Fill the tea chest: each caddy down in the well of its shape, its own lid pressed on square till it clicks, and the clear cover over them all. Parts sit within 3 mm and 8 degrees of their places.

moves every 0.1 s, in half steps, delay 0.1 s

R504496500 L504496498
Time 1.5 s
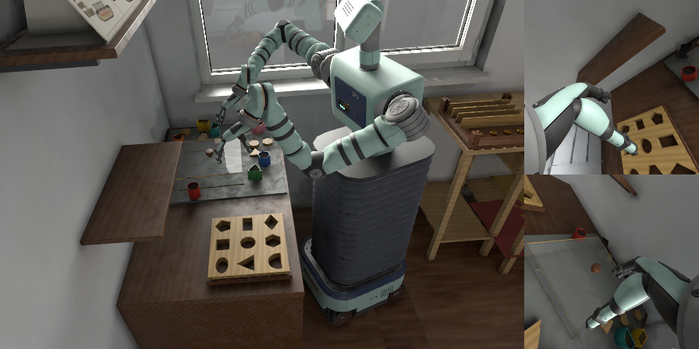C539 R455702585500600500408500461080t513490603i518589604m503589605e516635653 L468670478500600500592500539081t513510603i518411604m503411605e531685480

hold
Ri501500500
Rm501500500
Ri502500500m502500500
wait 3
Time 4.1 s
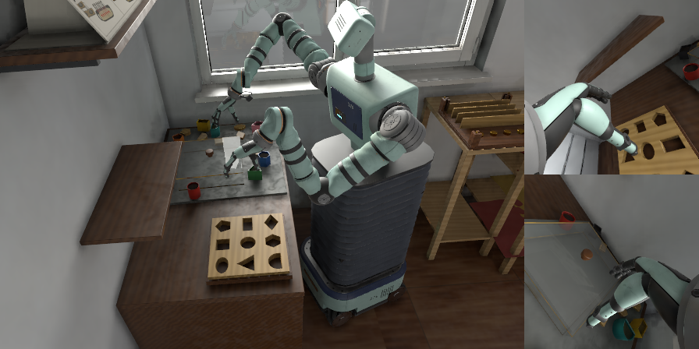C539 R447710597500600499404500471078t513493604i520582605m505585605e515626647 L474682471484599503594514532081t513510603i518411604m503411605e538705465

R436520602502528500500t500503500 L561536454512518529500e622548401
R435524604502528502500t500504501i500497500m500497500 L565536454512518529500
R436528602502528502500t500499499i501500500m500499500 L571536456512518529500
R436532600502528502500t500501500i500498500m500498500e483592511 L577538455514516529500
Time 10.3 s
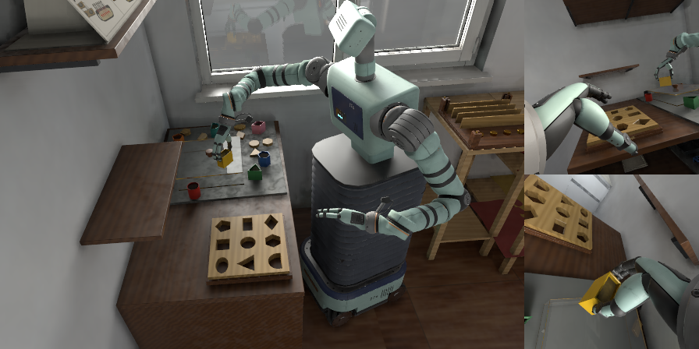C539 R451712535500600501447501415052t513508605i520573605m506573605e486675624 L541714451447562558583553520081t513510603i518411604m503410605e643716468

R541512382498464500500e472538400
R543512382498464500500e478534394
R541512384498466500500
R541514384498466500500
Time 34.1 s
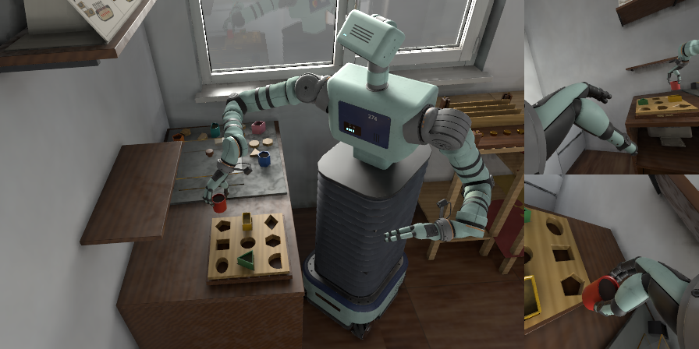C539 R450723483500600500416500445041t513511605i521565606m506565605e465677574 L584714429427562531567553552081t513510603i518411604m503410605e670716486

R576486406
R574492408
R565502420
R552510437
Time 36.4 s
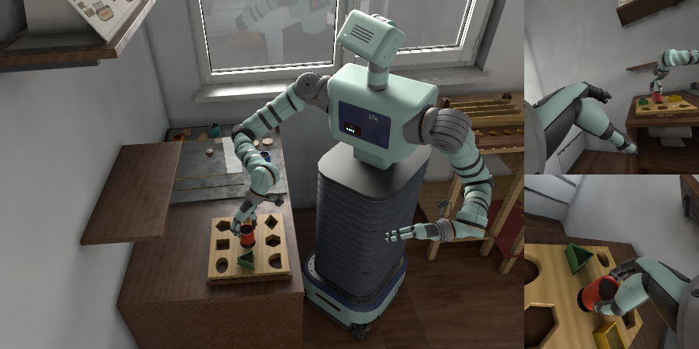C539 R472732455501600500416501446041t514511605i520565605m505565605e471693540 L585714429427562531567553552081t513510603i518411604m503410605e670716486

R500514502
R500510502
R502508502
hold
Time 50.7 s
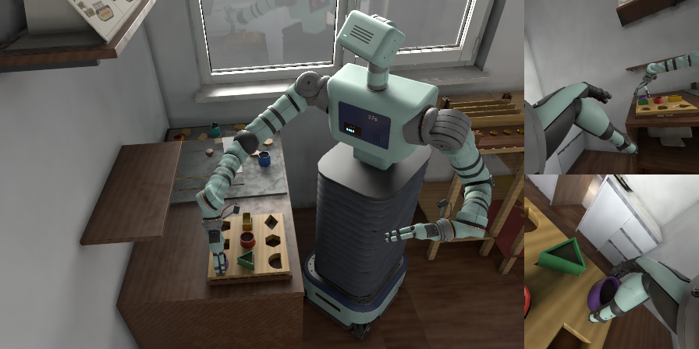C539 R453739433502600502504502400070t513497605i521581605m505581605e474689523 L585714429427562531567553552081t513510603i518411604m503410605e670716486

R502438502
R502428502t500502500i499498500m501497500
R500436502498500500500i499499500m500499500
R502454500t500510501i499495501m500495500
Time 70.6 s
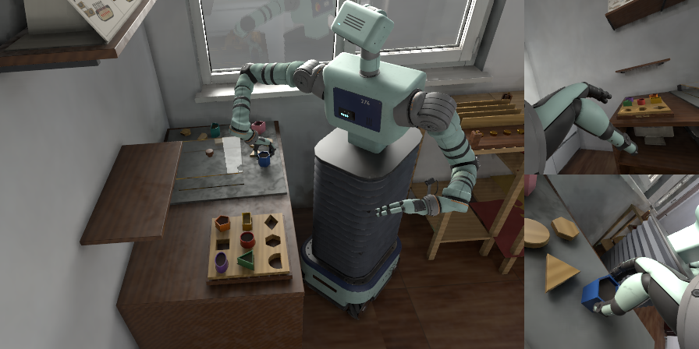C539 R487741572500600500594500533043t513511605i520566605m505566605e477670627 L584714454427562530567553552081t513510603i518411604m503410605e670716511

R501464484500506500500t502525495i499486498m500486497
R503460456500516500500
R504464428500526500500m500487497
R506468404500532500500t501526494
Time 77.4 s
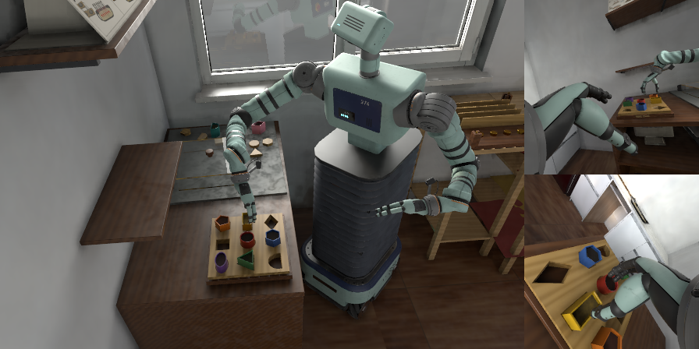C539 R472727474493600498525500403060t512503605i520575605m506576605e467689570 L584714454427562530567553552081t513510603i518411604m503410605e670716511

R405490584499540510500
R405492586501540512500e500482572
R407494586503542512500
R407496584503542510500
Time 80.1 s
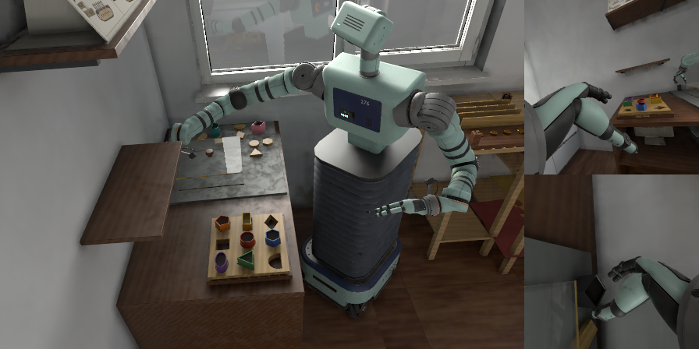C539 R385733537477594526426500433060t512503605i520575605m506576605e464681593 L584714454427562530567553552081t513510603i518411604m503410605e670716511

R502510498
R502518500
R502522500
R502520500
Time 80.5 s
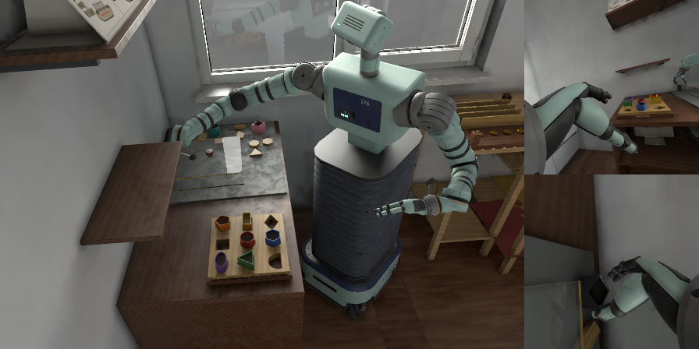C539 R385736537477594526426500433060t512503605i520575605m506576605e464682592 L584714454427562530567553552081t513510603i518411604m503410605e670716511

R502516502t500503500i500498500m500497500
R502510500t500508500i500492500m500492500
R502504500t500512500i500488500m500488500
Rt500511500i500488500m500488500
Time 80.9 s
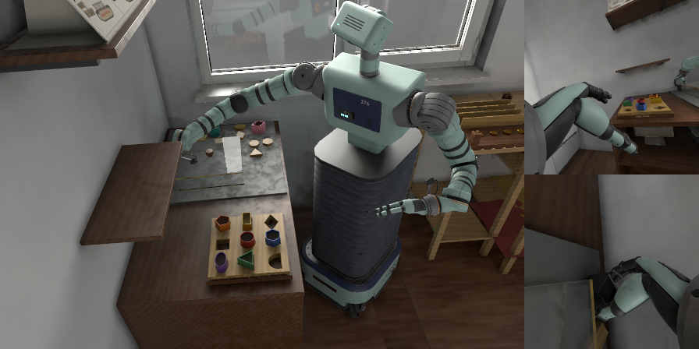C539 R385740537477594526426500433055t513506605i520573605m506573605e465684591 L584714454427562530567553552081t513510603i518411604m503410605e670716511

Rt500511500i500490500m500490500
Rt500499500i500499500m500499500
Rt501509498i499497499m500497498
R504494500t502519496i499492498m499492497
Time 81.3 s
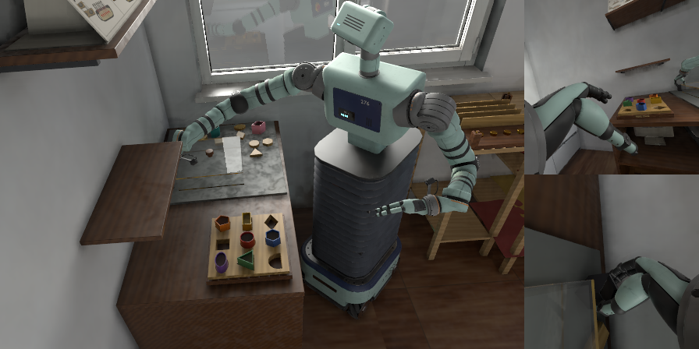C539 R385740537477594526426500433040t512511605i520564606m506564606e465684590 L584714454427562530567553552081t513510603i518411604m503410605e670716511

R504476500t502525494i499489497m499489496
R504454502
R508430502t502525494i499486497m500487496
R518414499500498500500
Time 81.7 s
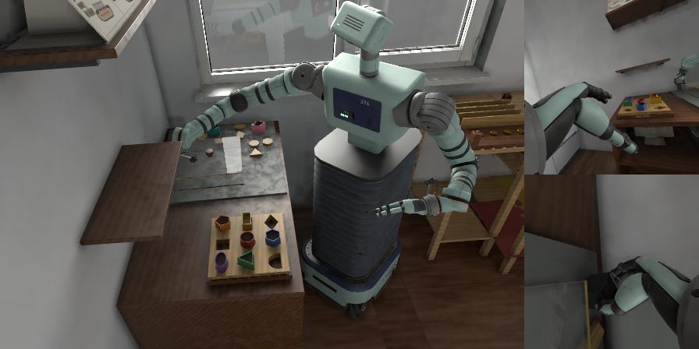C539 R385736537477594526426500433037t513514604i520564605m505564605e464682592 L584714454427562530567553552081t513510603i518411604m503410605e670716511

R547412489500494500500
R575424479500486500500
R595446460500476500500
R604464442500468498500
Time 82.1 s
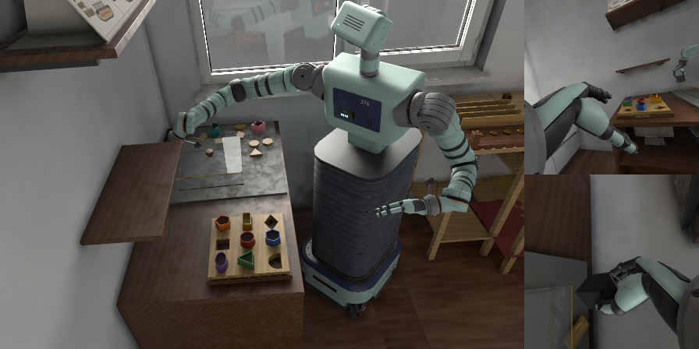C539 R395719534475594524430499429037t513513604i521563605m506563605e464675601 L584714454427562530567553552081t513510603i518411604m503410605e670716511

R602474432500462498500
R601480424500458498500
R597486420500456498500
R595488420500454498500
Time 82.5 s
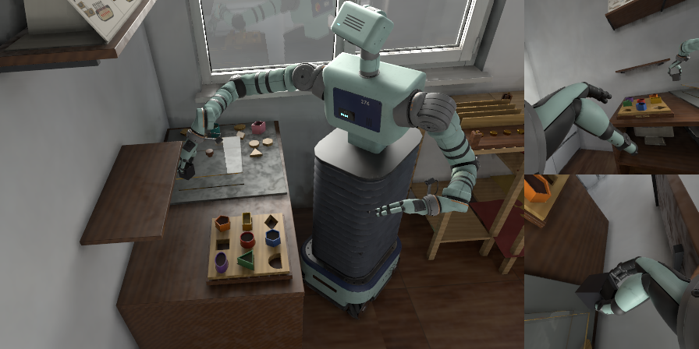C539 R417713520469594517452500412037t513513604i521563605m506563605e464673603 L584714454427562530567553552081t513510603i518411604m503410605e670716511

R595490420498452498500
R593496422498454498500
R584500431500460498500
R572502442500468498500
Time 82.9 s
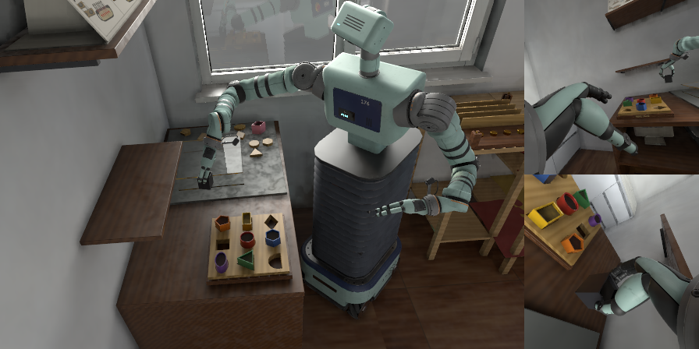C539 R437712502465594505485500401037t513513604i521563605m506563605e463676595 L584714454427562530567553552081t513510603i518411604m503410605e670716511

R553504459498478498500
R536506476498486500500
R519502489500492500500
R508498496
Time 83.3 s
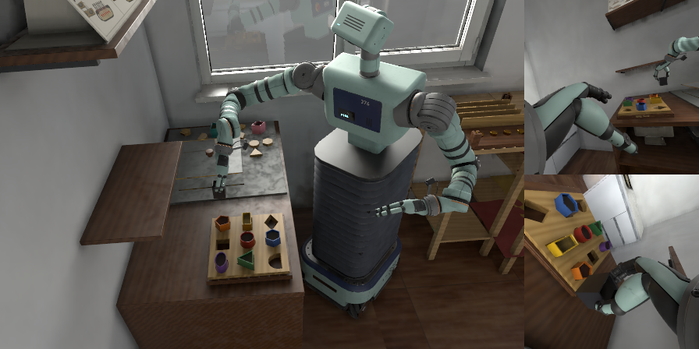C539 R449713493465594499503500400037t513513604i521563605m506563605e463680589 L584714454427562530567553552081t513510603i518411604m503410605e670716511

hold
hold
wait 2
R500496502
hold
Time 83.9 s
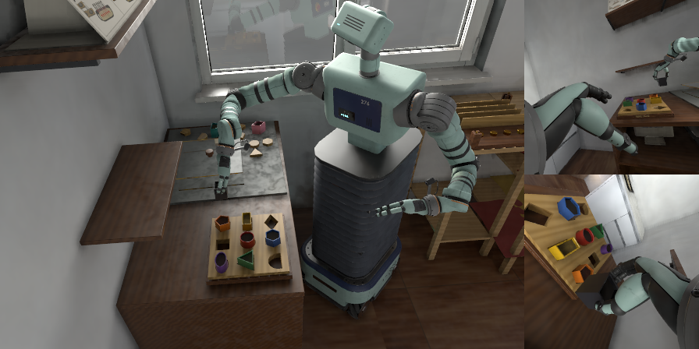C539 R450714492466594499504500400037t513513604i521563605m506563605e463680588 L584714454427562530567553552081t513510603i518411604m503410605e670716511

hold
R502498502
hold
hold
B503503500
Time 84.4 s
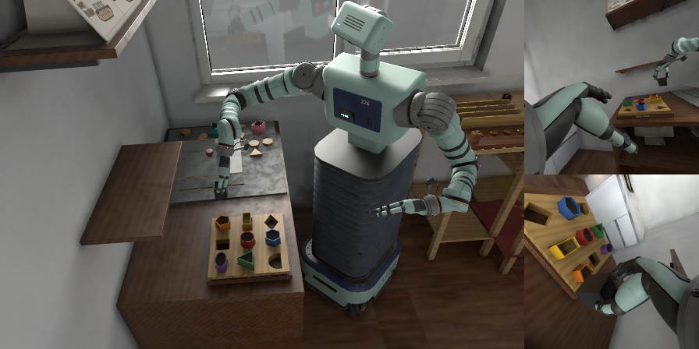C539 R450714492466594499504500400037t513513604i521563605m506563605e463680588 L584714454427562530567553552081t513510603i518411604m503410605e670716511

B511510500
B521521501
B530530501
B537536501
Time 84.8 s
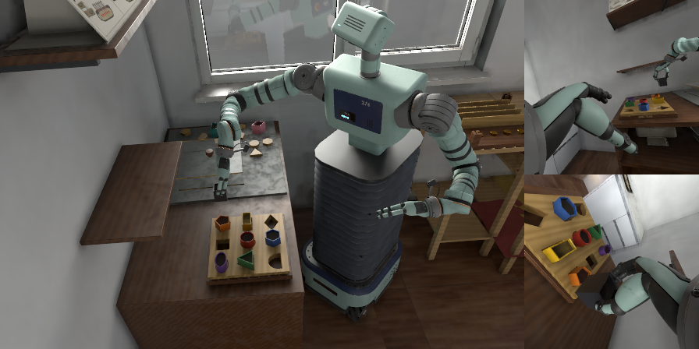C539 R450713487466594498504499400037t513513604i521563605m506563605e463680581 L584713449427562530567553552081t513510603i518411604m503410605e670716504

B539538501
B536536501
B530531501
B522522501
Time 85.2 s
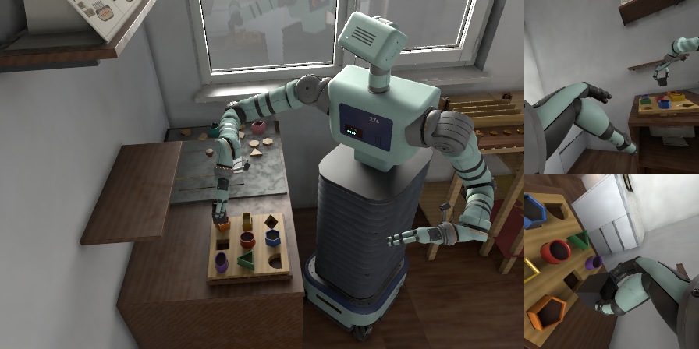C539 R451714461466594499504501400037t513513604i521563605m506563605e464680558 L586715423427561530567553553081t513510603i518411604m503410605e671716482

B511511500
hold
hold
hold
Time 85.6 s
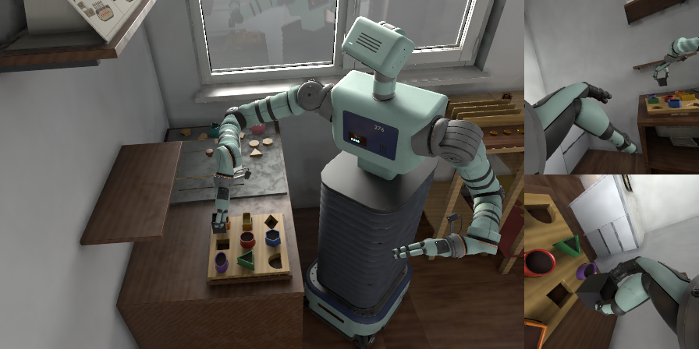C539 R452714453466594499504501400037t513513604i521563605m506563605e464680550 L586714415427561530566553553081t513510603i518411604m503410605e672716474

hold
hold
hold
hold
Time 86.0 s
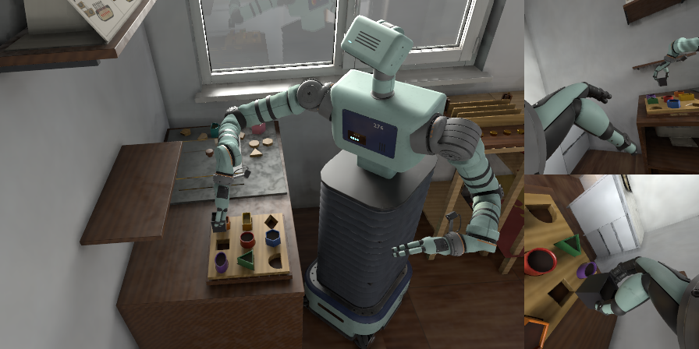C539 R452714453466594499504500400037t513513604i521563605m506563605e464680550 L586714416427562530567553553081t513510603i518411604m503410605e672716473

hold
hold
R502512500
R502528500
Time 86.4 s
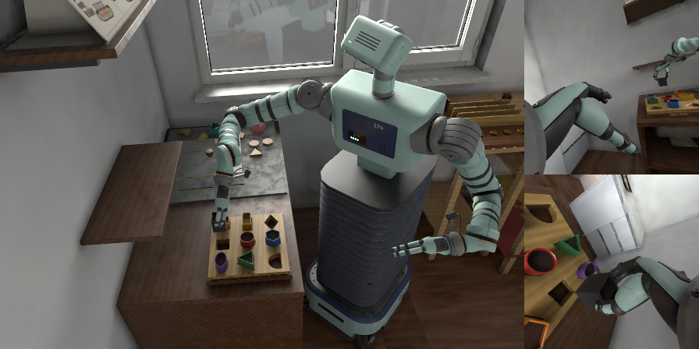C539 R452714454466594499504500400037t513513604i521563605m506563605e464680550 L586714416427562530566553553081t513510603i518411604m503410605e672716473

R500542502
R502554502
R502550500
R500538500
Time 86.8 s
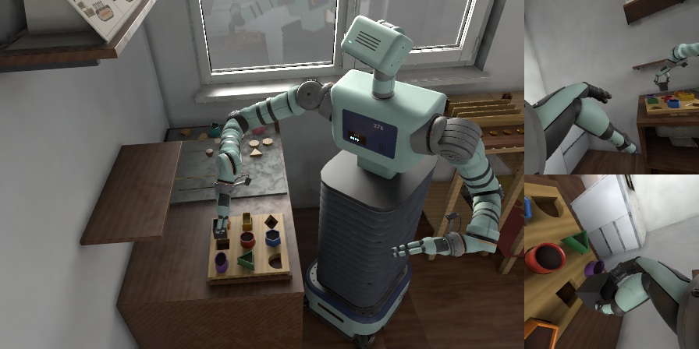C539 R452723454466594499504500400037t513513604i521563605m506563605e466685550 L586714416427562530567553553081t513510603i518411604m503410605e672716473

R500508500i498488498m499488497
R500484500
R502482500
hold
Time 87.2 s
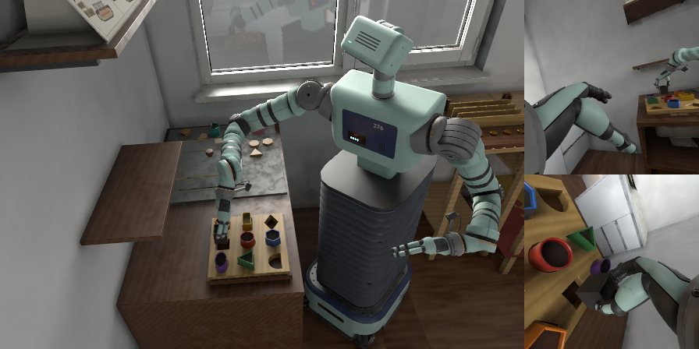C539 R451727453466594499504500400037t513513604i520563605m506563605e467687550 L586714416427562530567553553081t513510603i518411604m503410605e672716473

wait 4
R502496500
hold
hold
R500504502
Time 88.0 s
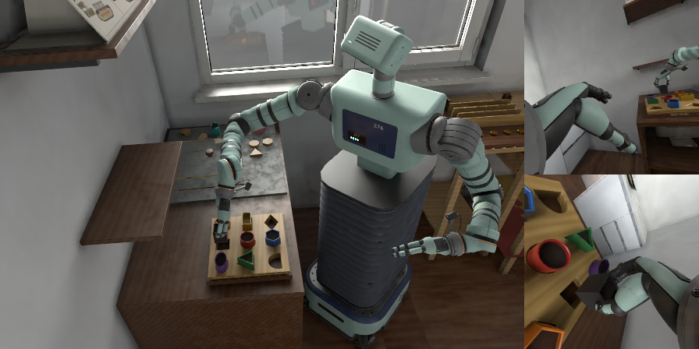C539 R451726453466594499504500400037t513513604i520563605m505563605e467687550 L586714416427562530566553553081t513510603i518411604m503410605e672716473

R500512504500498498500
R502516506
R502520504502498498500
R502522502t501526493
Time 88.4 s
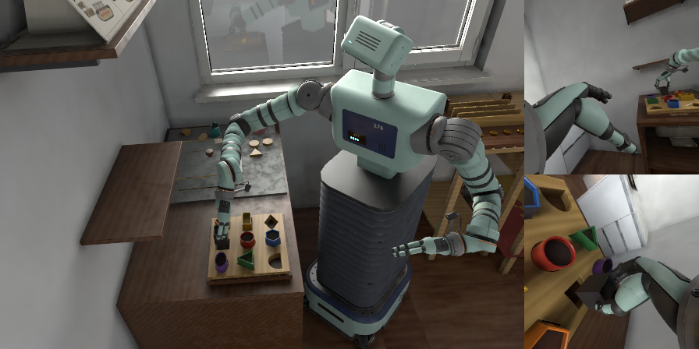C539 R451730454467594499505501400037t513513604i520563605m505563605e468688550 L586714416427562530566553553081t513510603i518411604m503410605e672716473

R502522502
R502518502
R502512500
R502510500
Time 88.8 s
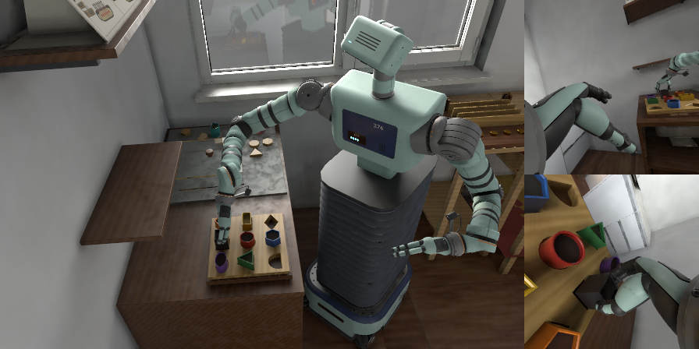C539 R451735454467595499506501400037t512514604i520563605m505564605e469690550 L586714416427562530566553553081t513510603i518411604m503410605e672716473

R500508502
hold
R502498500
hold
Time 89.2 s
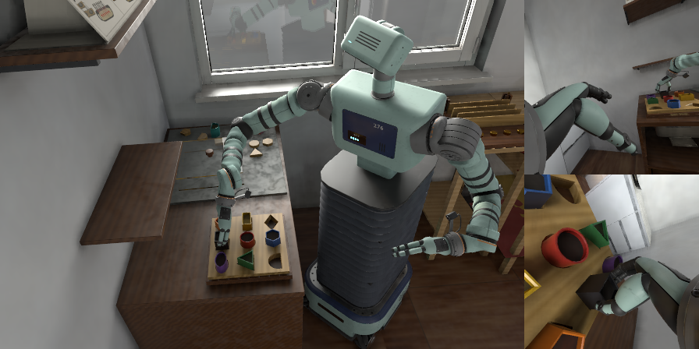C539 R451737454467595499506501400037t512514604i520563605m505564605e469691550 L586714416427562530566553553081t513510603i518411604m503410605e672716473

hold
R502504502
R502510502
R502510502
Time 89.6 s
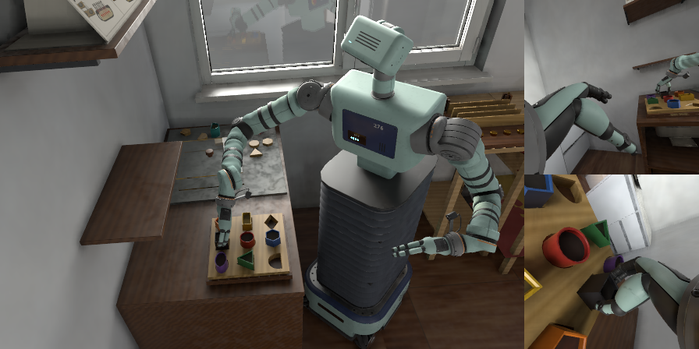C539 R451738454467594499506501400037t512514604i520563605m505564605e469692550 L586714416427562530566553553081t513510603i518411604m503410605e672716473

R502508500
R502506500
R500504502t501519496i499490498m500491498
Rt500507499i500497499m500497499
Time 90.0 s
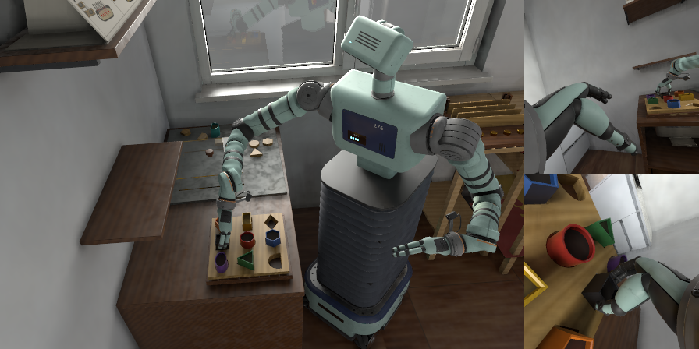C539 R451740454467595499506501400037t512514604i520563605m505564605e470693550 L586714416427562530566553553081t513510603i518411604m503410605e672716473

Rt500499500i500501500m500501500
Rt500499500i500501500m500501500
Rt500499500i500502500m500502500
Rt500498500i500502500m500502500
R502496500t500495500i500506500m500505500
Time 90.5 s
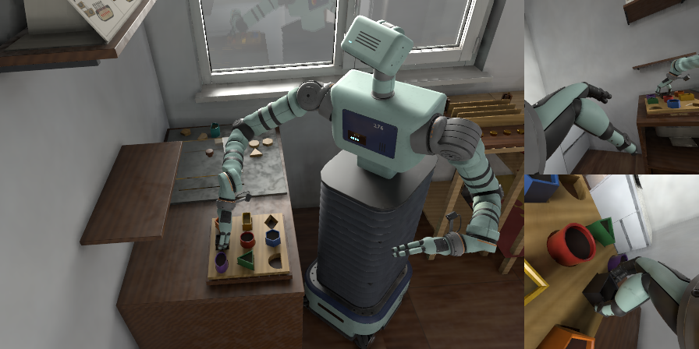C539 R451741454467595499506501400042t512511604i520566605m506566605e470693550 L586714416427562530566553553081t513510603i518411604m503410605e672716473

Rt500493500i500507500m500507500
Rt500495500
hold
Rt501500500
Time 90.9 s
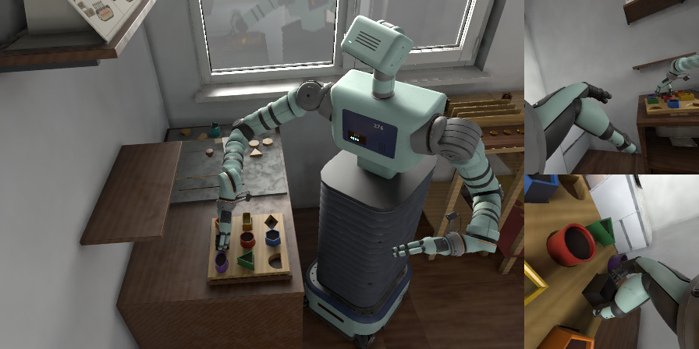C539 R451741454467594499506501400055t512505604i520573605m506573605e470693550 L586714416427562530566553553081t513510603i518411604m503410605e672716473

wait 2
R502494502
R502490502
R500474500
R500456500
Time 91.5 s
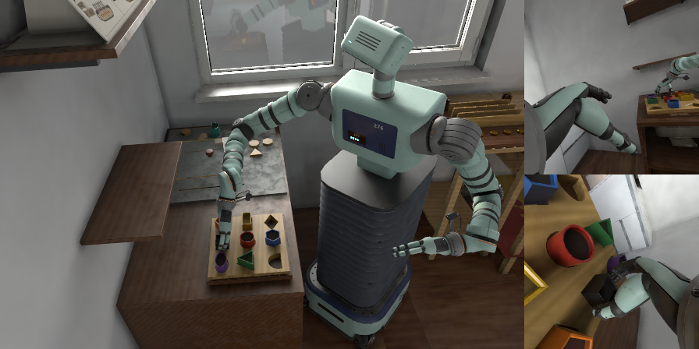C539 R451739454467595499506501400055t513505604i520573605m506573605e470693550 L586714416427562530566553553081t513510603i518411604m503410605e672716473

R502440500498500500500
R502430500
R502438500
R502454500
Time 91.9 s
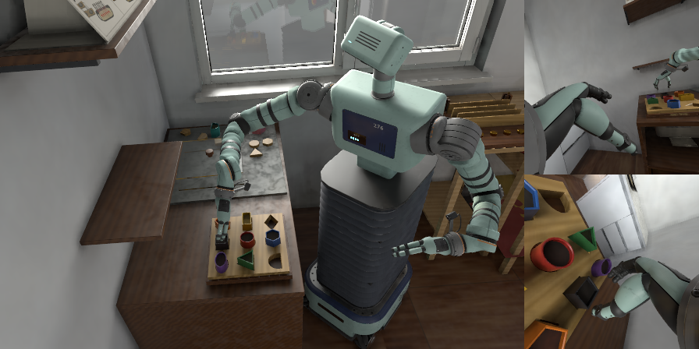C539 R451726454467594498506500400055t513505604i520573605m506573605e467687550 L586714416427562530566553553081t513510603i518411604m503410605e672716473

R500474500
hold
hold
hold
B499500497
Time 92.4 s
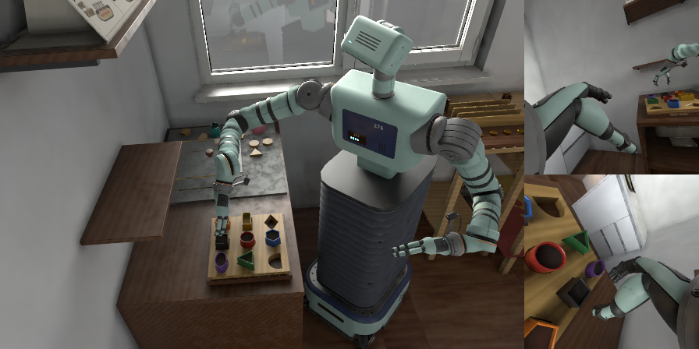C539 R451722454467595499506501400055t513505604i520573605m506573605e466684550 L586714416427562530566553553081t513510603i518411604m503410605e672716473

B495498487
B489496473
B483495460
B479493448
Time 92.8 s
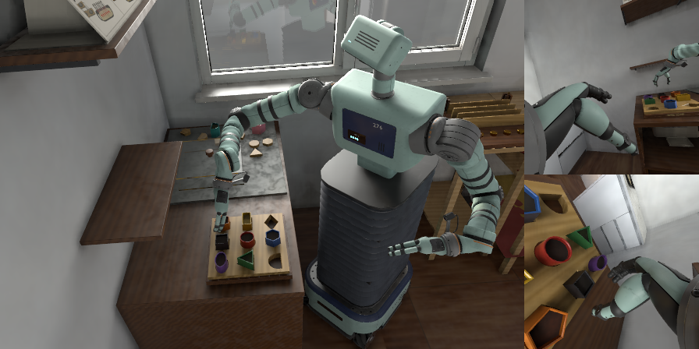C539 R449723461467595500502501400055t513505604i520573605m506573605e468684558 L583715418429562533569553550081t513510603i518411604m503410605e671716473

B475492439
R502498502 B472492432
B471491429
B471491429
